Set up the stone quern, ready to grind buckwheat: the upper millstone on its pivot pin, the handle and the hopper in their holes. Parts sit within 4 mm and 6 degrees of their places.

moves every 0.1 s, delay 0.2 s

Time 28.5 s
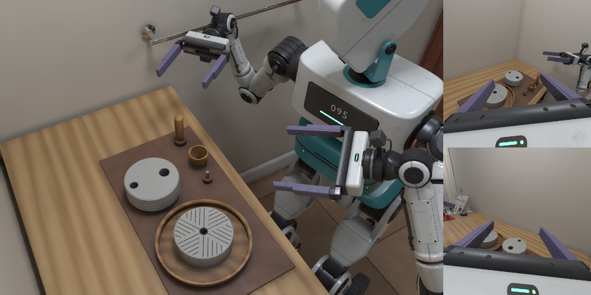C547 R480685478459507409409507541128e536750546 L541681408410529533525473593128e629724355

hold
R500497500 L500497500
R500491500e500491500 L500490500e500491500
R500483500e501482499 L500483500e501483500
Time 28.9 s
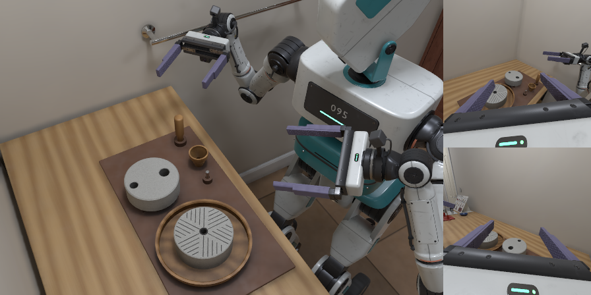C547 R480685478459507409409507541128e536750546 L541681408410529533525473593128e629724355

R500477500e499477501 L500477500e499477499
R500475500e496476503 L500476500e497476498
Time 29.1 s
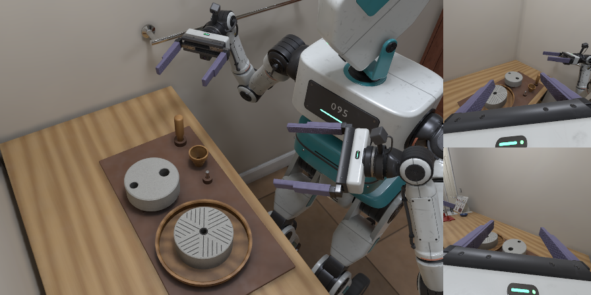C547 R480682478459507409409507541128e535748547 L541678408410529533525473593128e629723355

R500477500e497478502 L500477500e498477499
R500480500e499480500 L500479500e500479500
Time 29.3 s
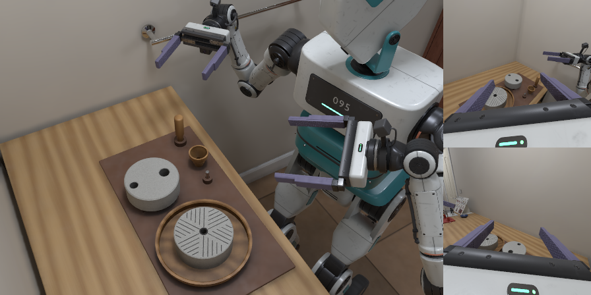C547 R480676478459507409409507541128e535743547 L541672408410529533525473593128e629717355

R500483500e503482498 L500483500e502483501
R500489500e507487495 L500489500e505489503
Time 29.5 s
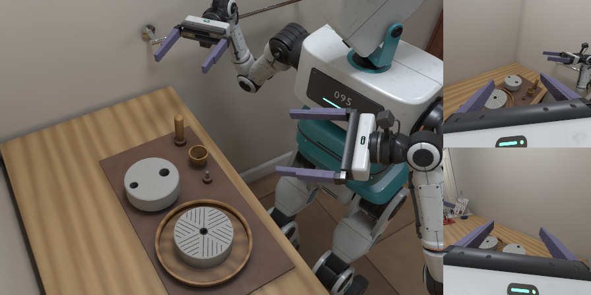C547 R480671478459507409409507541128e534738547 L541667408410529533525473593128e628712354

hold
R500500500
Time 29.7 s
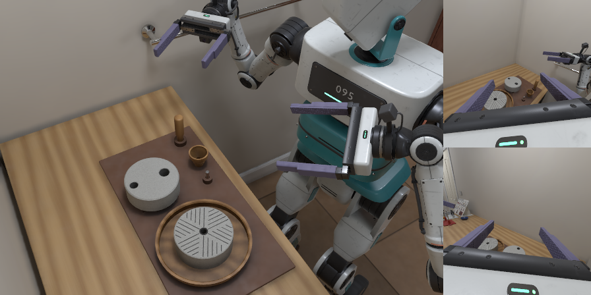C547 R480668478459507409409507541128e534734547 L541664408410529533525473593128e628708355

hold
hold
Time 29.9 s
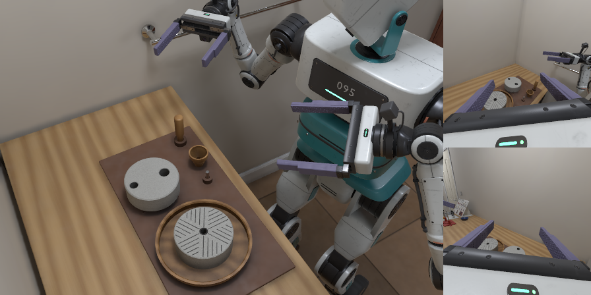C547 R481668478459507409409507541128e536732546 L541664408410529533525473593128e630707355

hold
B498500497
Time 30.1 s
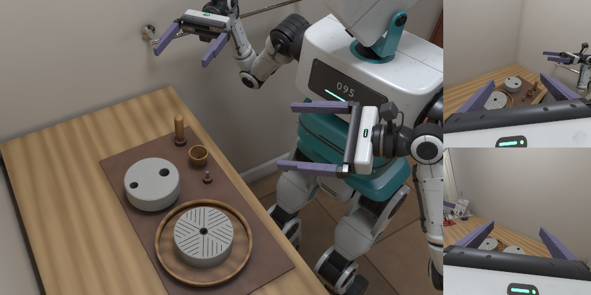C547 R480668478459507409409507541128e536732546 L541664408410529533525473593128e629707355

L500500500 B493500485
B484500469
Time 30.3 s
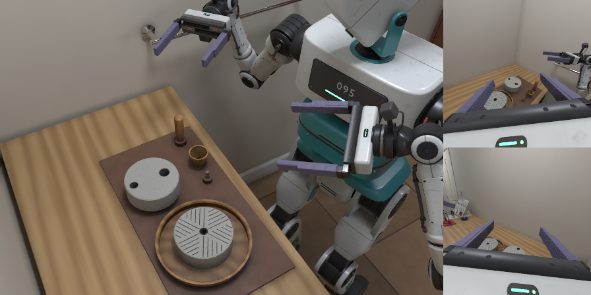C547 R481668478459507409409507542128e536732547 L541664408410529533525473593128e629707355

R501499503 B476501453
L501499503 B471502442
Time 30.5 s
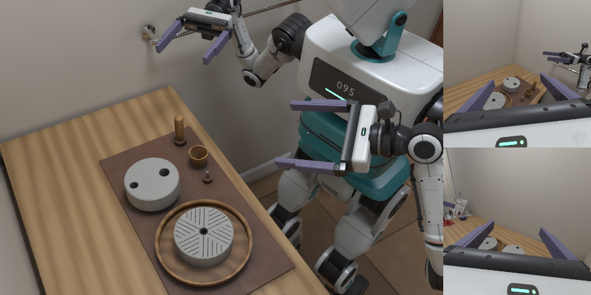C547 R483668486455507411411507546128e541732552 L540664413412529537530472591128e626707357

B468502436
R500500500 B467502436
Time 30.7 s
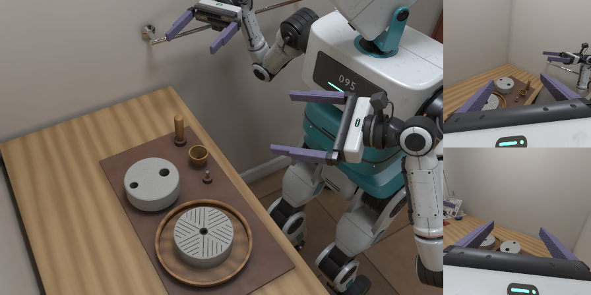C547 R488667497449507414414507551128e547732556 L540664421414529543535473589128e624707358

L500500500 B470502441
B475501450
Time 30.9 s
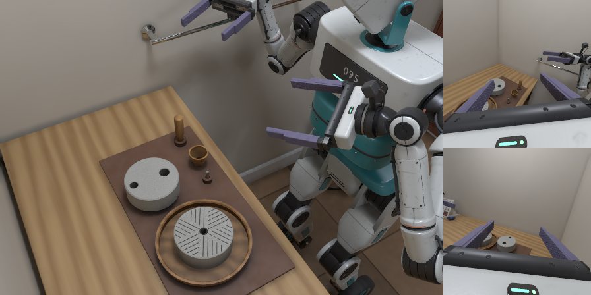C547 R496667514441507420420507559128e561732567 L541664433419529551544473585128e617707361

B482500464
R498501498 B491500481
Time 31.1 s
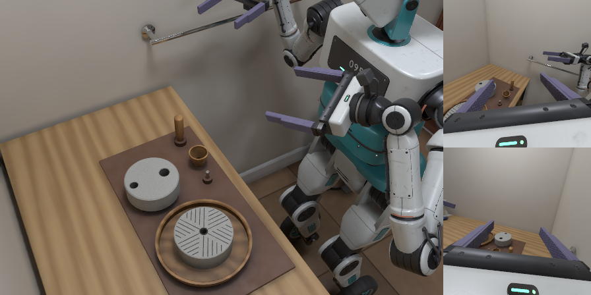C547 R505667528434507425426507566128e575732575 L543664443424529558552473581128e612707366

hold
R498500497 L499500497
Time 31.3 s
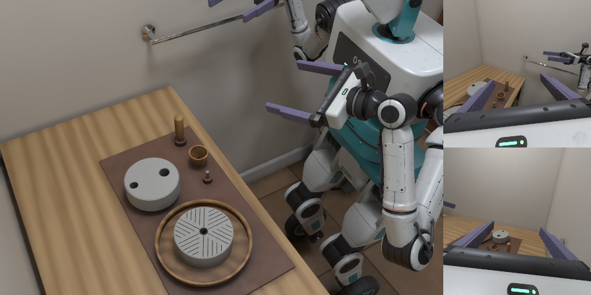C547 R511667536430507428429507570128e584732580 L544664449427529562555473579128e608707369

hold
hold
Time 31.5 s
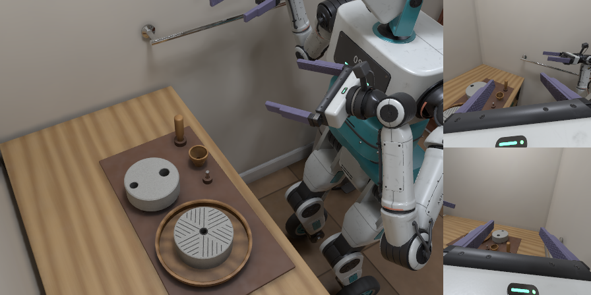C547 R510668535430507429429507570128e586732580 L543664448427529562555473579128e608707369

hold
hold
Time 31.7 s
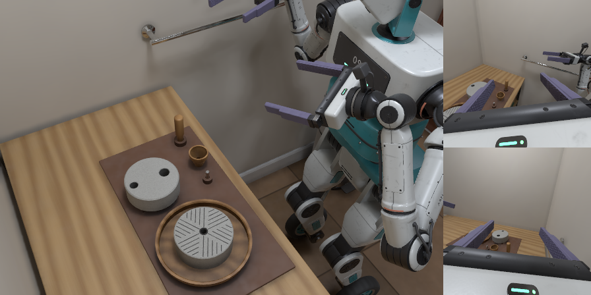C547 R510667535430507429429507570128e585732580 L543664448427529562555473579128e608707369

L495509500499500500494
L489520499497500499481
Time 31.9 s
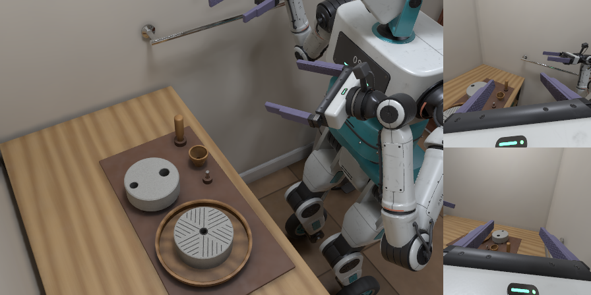C547 R510667535430507429429507570128e585732580 L543664448427529562555473579128e608707369

L482532498495499498500
L477542498494499497466
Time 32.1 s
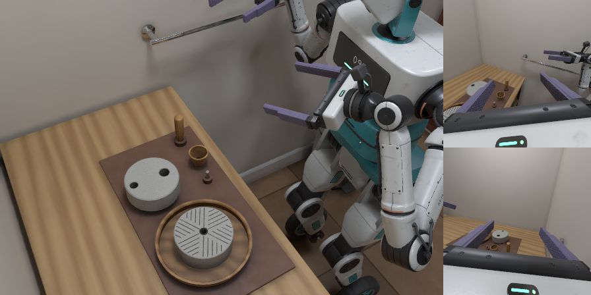C547 R510667535430507429429507570128e585732580 L541668448427531561555474579128e610709369

L474547497492499496500
L474549497490499495471
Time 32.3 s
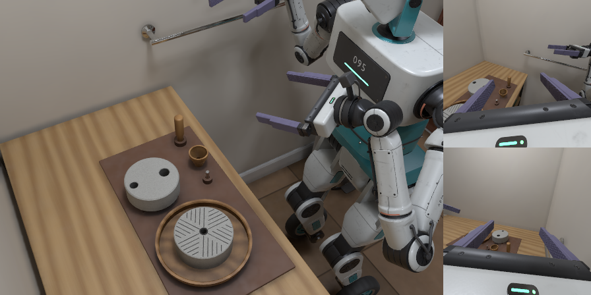C547 R510667535430507429429507570128e585732580 L536677448428535559554476581109e612713371

L474550497489499495500
L474550497488499495486
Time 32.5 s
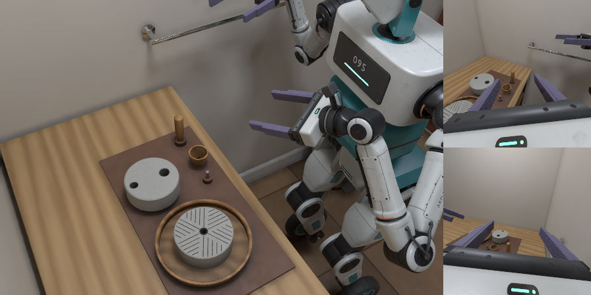C547 R510667535430507429429507570128e585732580 L530688447429542556553480582080e613715372

L474549497488499494500
L474549496489499494486
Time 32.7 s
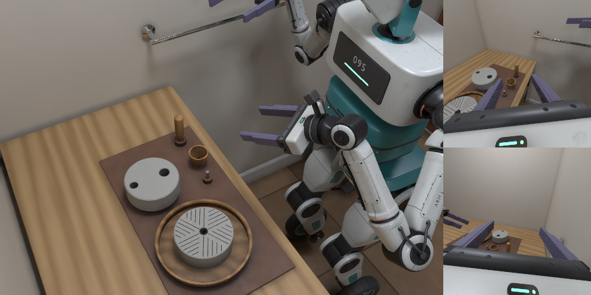C547 R510667535430507429429507570128e585732580 L526696446430548553552484584070e613716373

L474549496489499494500
L474548497490499495495
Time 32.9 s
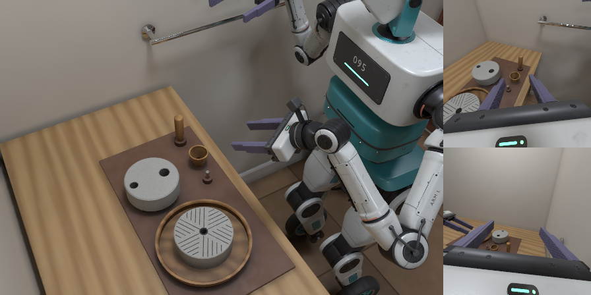C547 R510667535430507429429507570128e585732580 L520707446432556548551489585056e611716374

L475547498491500495500
L477544499492500496500
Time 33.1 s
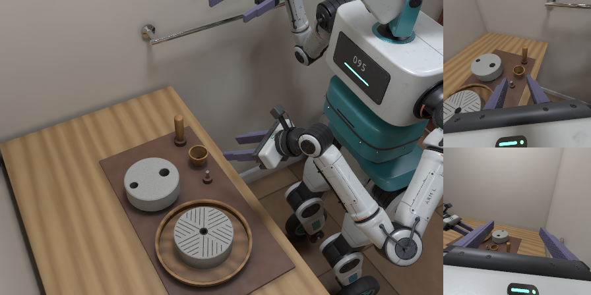C547 R510667535430507429429507570128e585732580 L512721445435564542550495586047e607717378

L482534500495500497500
L488524501497499498500
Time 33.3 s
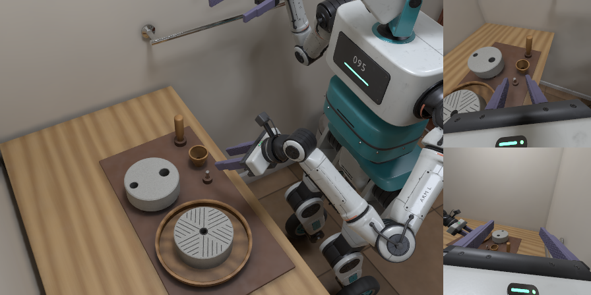C547 R510667535430507429429507570128e585732580 L507731444438568538550498586047e605718380

L494512500
hold
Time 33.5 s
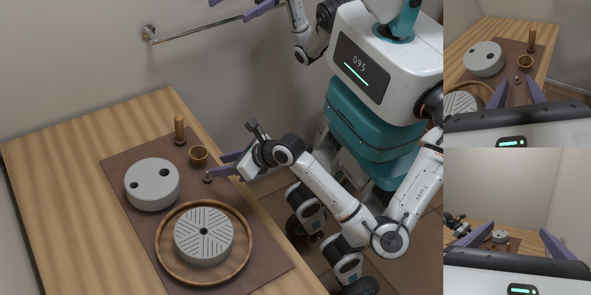C547 R510668535430507429429507570128e585732580 L505736444439570536550499586047e604719381

L500500500
hold
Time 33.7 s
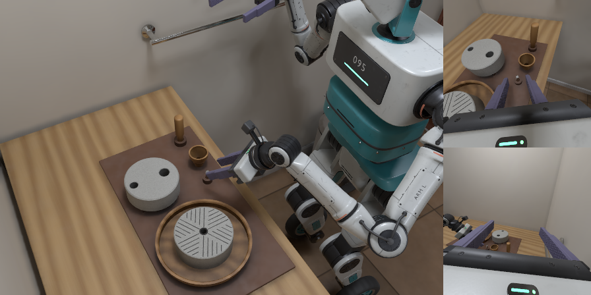C547 R510667535430507429429507570128e585732580 L504738445438570535550500587047e603719382

L500501501500500500494
L497504502
L493508504500500500485
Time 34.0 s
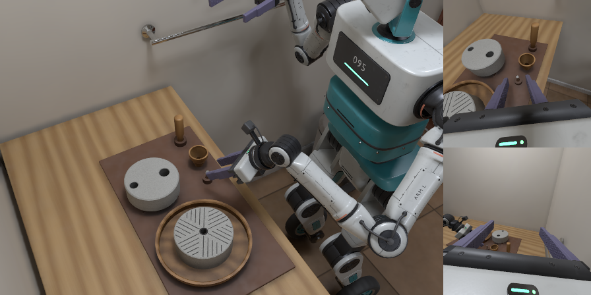C547 R510667535430507429429507570128e585732580 L504738445438570535550500587047e603719383

L489512506
L488514507500500500497
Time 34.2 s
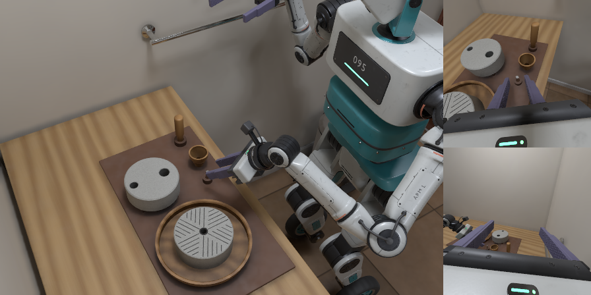C547 R510667535430507429429507570128e585732580 L503739445438571535550500587033e603719383

L490513507
L492510505
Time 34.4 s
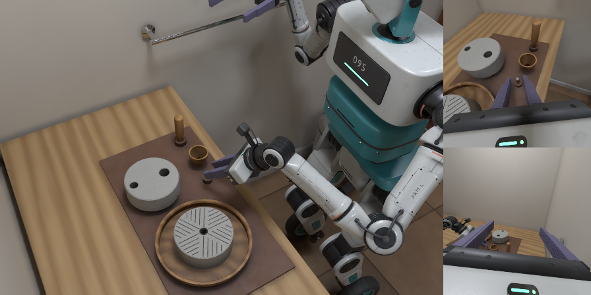C547 R510667535430507429429507570128e585732580 L500743447439571535550500587029e601720386

L495506503
hold
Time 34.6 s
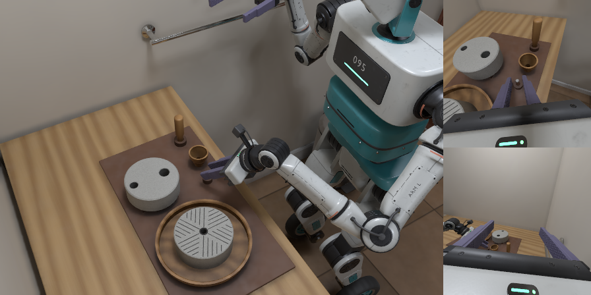C547 R510667535430507429429507570128e585732580 L498745448439571535550500587029e600721387

hold
L500499500500500500471
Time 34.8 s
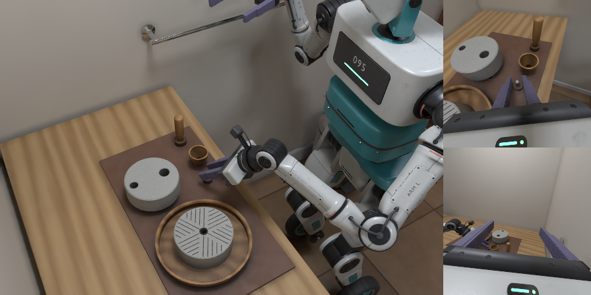C547 R510667535430507429429507570128e585732580 L497746448439571535550500587029e600721388

hold
hold
hold
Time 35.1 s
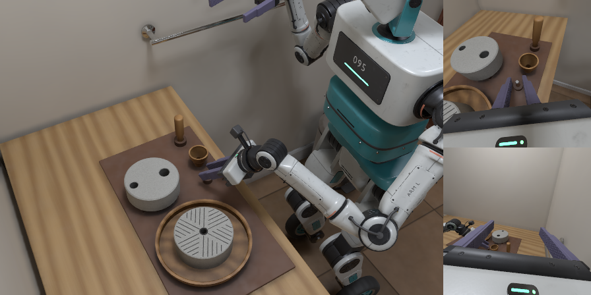C547 R510667535430507429429507570128e585732580 L497746448439571535550500587029e600721388

hold
hold
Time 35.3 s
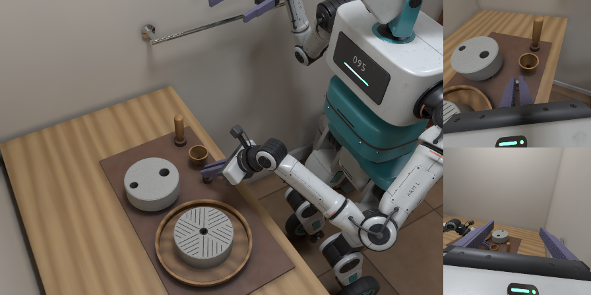C547 R510667535430507429429507570128e585732580 L497746448439571535550500587010e600721388

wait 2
L500491500
L500480498
L500471488500497500500
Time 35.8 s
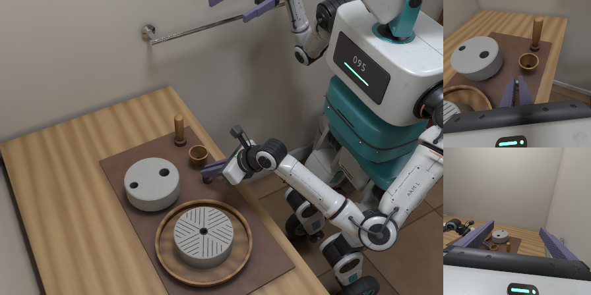C547 R510667535430507429429507570128e585732580 L497746448439571535550500587010e600721388

L499466476500493500500
L499468465500491499500e498489489
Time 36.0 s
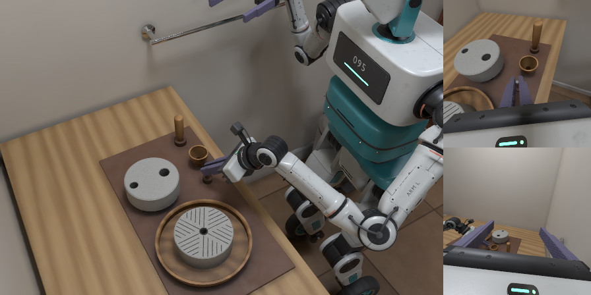C547 R510667535430507429429507570128e585732580 L497740448438571535549500587010e598718386

L498473458499489499500
L498479452499487499500
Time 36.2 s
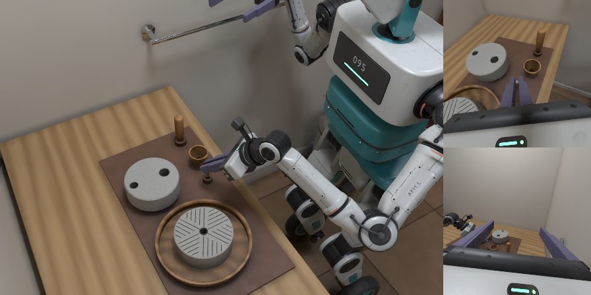C547 R510667535430507429429507570128e585732580 L497732441436570531544500590010e598716383

L498483450500485500500
L498488448500485500500
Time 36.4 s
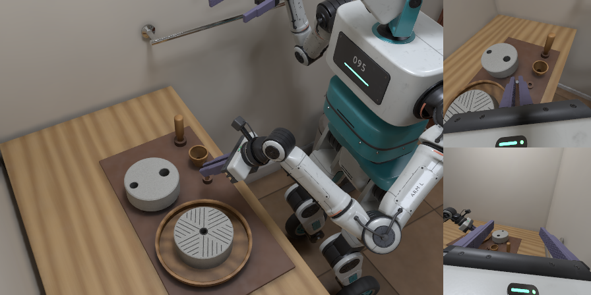C547 R510668535430507429429507570128e585732581 L497728434435571527538500593010e598714382

L498492447500486501500
L498498449500488501500
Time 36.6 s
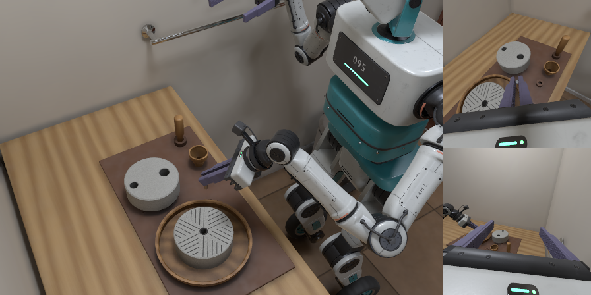C547 R510667535430507429429507570128e585732581 L497724423433571519527500596010e600712378

L498504454500490501500
L498508465500493501500
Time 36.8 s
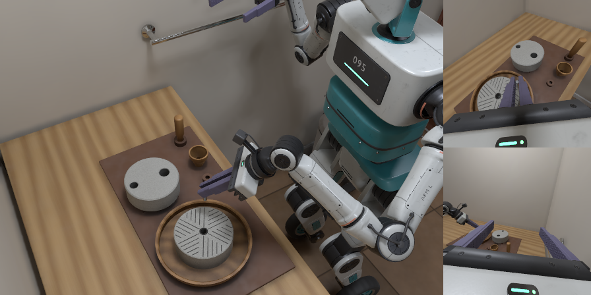C547 R510667535430507429429507570128e585732581 L497722411431571512517500599010e603711375

L500511478499496500500
L500507490499498500500
